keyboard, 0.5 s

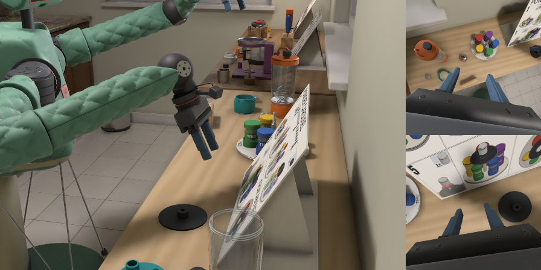R 17 457 1073, 39 91 -11, -31 1 -95, 50. L 102 170 1554, 31 91 -27, -66 0 -75, 61. Camera 575, 0 36 93, 100 0 0

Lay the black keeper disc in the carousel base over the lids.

R> a52 f20 s95 e6 j1
